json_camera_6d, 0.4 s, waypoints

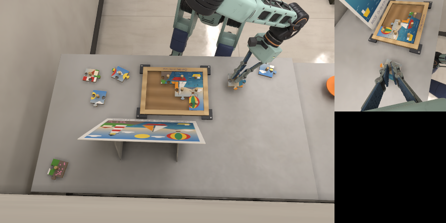R 284 -141 937, -42 57 71, -53 -79 32, 10. Base. Camera 895, -1 -35 -94
{"arm": {"position": [0.284, -0.141, 0.937], "rotation": [-0.738, 0.235, -0.633, -0.526, -0.788, 0.320], "gripper": 0.010}, "base": [0.000, 0.000, 0.000]}

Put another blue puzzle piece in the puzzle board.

{"arm": {"position": [0.214, -0.098, 0.894], "rotation": [-0.537, 0.450, -0.714, -0.787, -0.571, 0.232], "gripper": 0.000}, "base": [0.000, 0.000, 0.000]}
